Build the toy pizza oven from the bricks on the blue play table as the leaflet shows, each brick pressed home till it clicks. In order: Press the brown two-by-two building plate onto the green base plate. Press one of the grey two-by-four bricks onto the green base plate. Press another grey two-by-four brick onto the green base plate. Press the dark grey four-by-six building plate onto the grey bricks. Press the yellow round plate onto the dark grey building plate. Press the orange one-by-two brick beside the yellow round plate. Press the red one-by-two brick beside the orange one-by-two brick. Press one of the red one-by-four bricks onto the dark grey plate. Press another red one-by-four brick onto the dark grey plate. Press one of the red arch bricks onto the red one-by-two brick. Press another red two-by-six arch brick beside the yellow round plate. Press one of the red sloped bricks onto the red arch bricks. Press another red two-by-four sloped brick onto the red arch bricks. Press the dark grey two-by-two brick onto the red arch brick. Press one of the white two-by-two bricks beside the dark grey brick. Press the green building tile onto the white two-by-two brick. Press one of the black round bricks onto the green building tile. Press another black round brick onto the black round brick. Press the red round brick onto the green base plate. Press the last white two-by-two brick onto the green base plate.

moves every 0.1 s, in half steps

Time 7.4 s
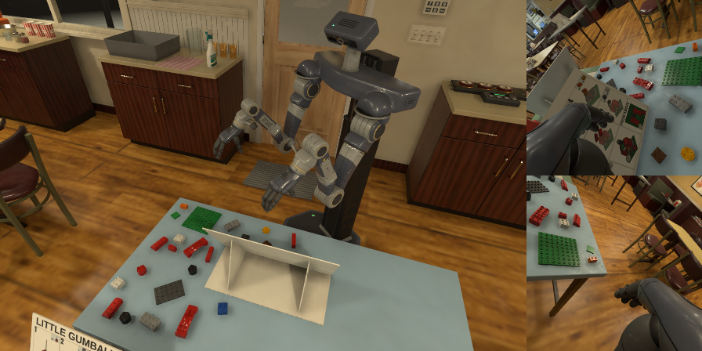C537 R465693544500600500410500457096t515488623i521606624m504606625r487607622l472604602e533699581 L517678448500600500590500543096t515512623i521394624m504394625r487393622l472396602e571694477

R502498501 L502498501
E490509
E466528
R502500501 E439551
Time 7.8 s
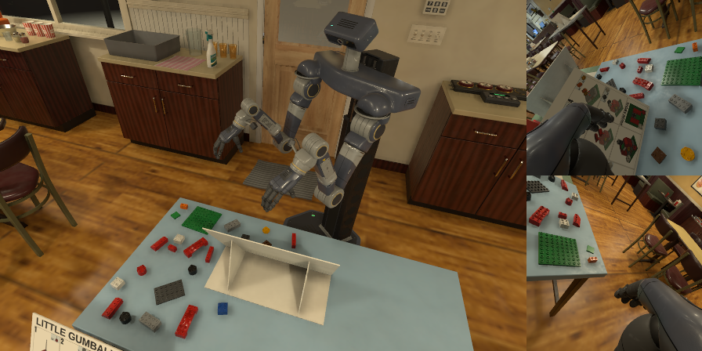C537 R465693544500600500410500457096t515488623i521606624m504606625r487607622l472604602e532699581 L517678448500600500590500543096t515512623i521394624m504394625r487393622l472396602e571694477

E423564
E429560
E453539
hold
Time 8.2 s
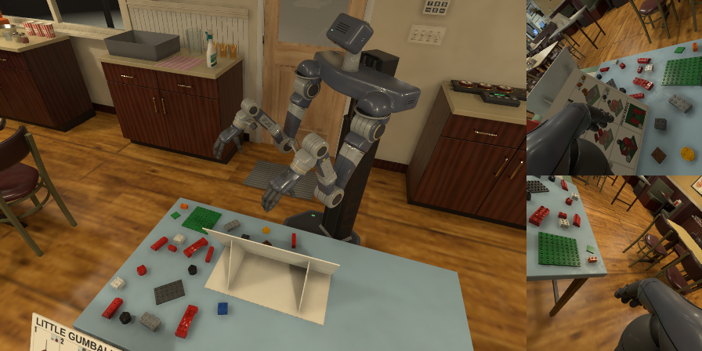C537 R465693544500600500410500457096t515488623i521606624m504606625r487607622l472604602e533699581 L517678448500600500590500543096t515512623i521394624m504394625r487393622l472396602e571694477

hold
hold
hold
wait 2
L503480503496498509500
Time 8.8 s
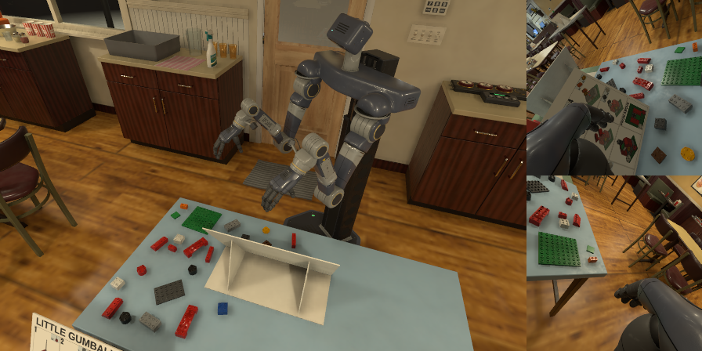C537 R465693544500600500410500457096t515488623i521606624m504606625r487607622l472604602e533699581 L517678448500600500590500543096t515512623i521394624m504394625r487393622l472396602e571694477

L505460503491496520500
L508446500485494527500
L512438495481492535500
L516434483478490538500
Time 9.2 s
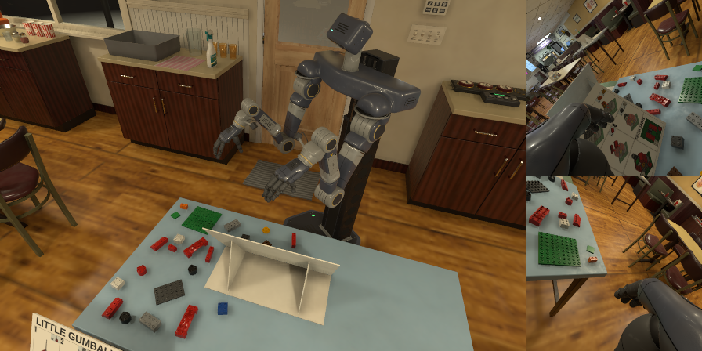C537 R465693544500600500410500457096t515488623i521606624m504606625r487607622l472604602e533699581 L518667447480597489586523546096t515512623i521394624m504394625r487393622l472396602e572694477

L521438474478490538500
L525444465478490538500
L528450460476490539500
L529456456474490539500
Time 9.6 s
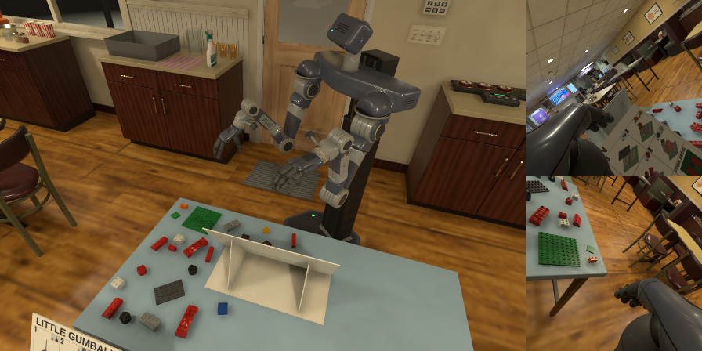C537 R465693544500600500410500457096t515488623i521606624m504606625r487607622l472604602e533699581 L522653439454584471571554546096t515512623i521394624m504394625r487393622l472396602e578698480

L530462452475490537500
L531466448475490537500
L532468446473490537500
L531472448473490535500
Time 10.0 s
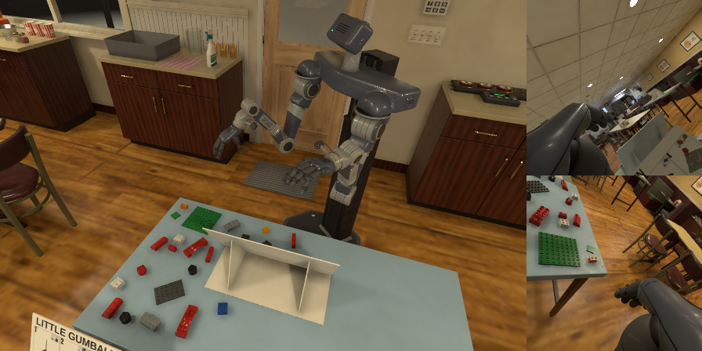C537 R465693544500600500410500457096t515488623i521606624m504606625r487607622l472604602e532699581 L528644427437561452549579537096t515512623i521394624m504394625r487393622l472396602e591702490

L529476449474492533500
L525482457479492528500
L519488463485494519500
L511494480491496510500
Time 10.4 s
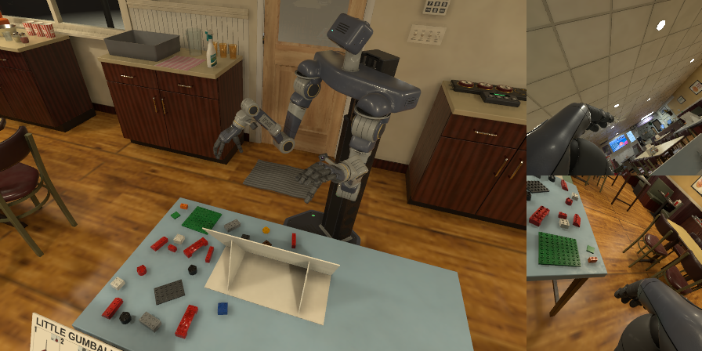C537 R465693544500600500410500457096t515488623i521606624m504606625r487607622l472604602e532699581 L533639417430539441530592525096t515512623i521394624m504394625r487393622l472396602e597703496

hold
hold
hold
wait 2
R503498503 L501498502
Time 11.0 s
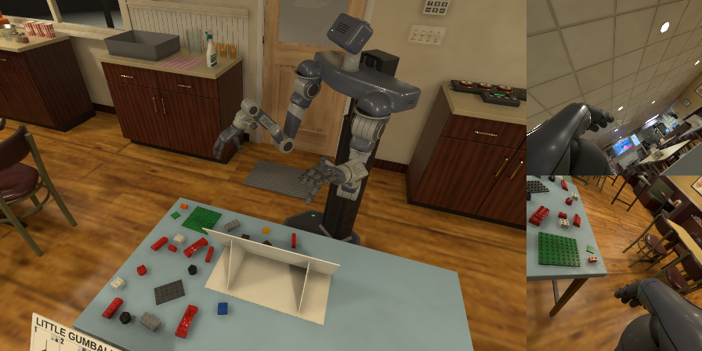C537 R465693544500600500410500457096t515488623i521606624m504606625r487607622l472604602e532699581 L533639416430537440529593524096t515512623i521394624m504394625r487393622l472396602e598704497

hold
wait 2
Rm500499500
Ri498500500m500485500r500492501l500499501
Ri496500500m500453485r500462496l502480507
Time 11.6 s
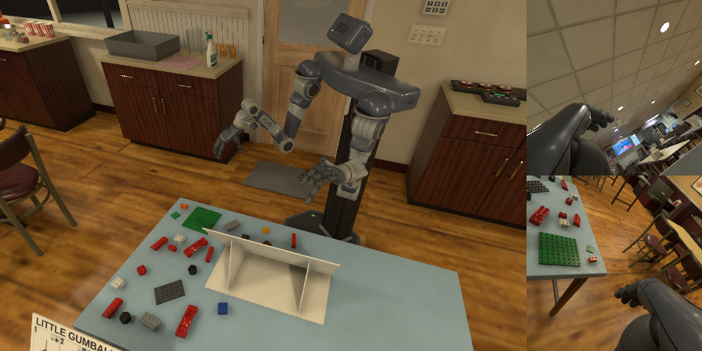C537 R466693545500600500410500457096t515488623i521606624m504603625r487605622l472604602e533699581 L533639416430537440529593524096t515512623i521394624m504394625r487393622l472396602e598704497

Ri495500500m501445465r502437471l505448498
Rm502458453r502446450l507437471
Ri498500500m502482464r502473451l505458452
Rr501495472
